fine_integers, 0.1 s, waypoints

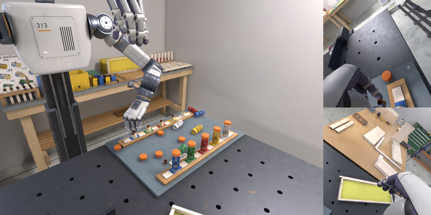R 634 30 1337, 0 0 -100, 100 0 0, 96, tips 15 -12 123, 21 106 124, 4 106 125, -13 107 122, -28 104 102. L 431 146 936, 1 0 -100, -23 97 0, 0, tips 15 -36 124, 16 -57 125, 7 -44 68, -10 -40 60, -21 -40 55. Base. Camera 1039 -214 1378, -69 59 -43, 65 76 1
63374,2981,133698,-22195,-22210,4,9600,1497,-1202,12307,2111,10563,12425,396,10632,12533,-1254,10667,12163,-2811,10436,10222,43065,14638,93558,-3577,31146,-54,0,1484,-3564,12387,1597,-5657,12533,652,-4430,6823,-963,-4018,6007,-2091,-3994,5450,0,0,0

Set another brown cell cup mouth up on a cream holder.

63344,3006,133707,-22208,-22213,11,9600,1492,-1200,12307,2112,10562,12425,393,10631,12533,-1256,10666,12164,-2812,10435,10223,41657,15829,93673,-4862,30995,-41,29,1586,-4813,11969,1781,-4500,12109,650,-4427,6607,-966,-4022,5783,-2082,-3999,5299,3,-65,-6
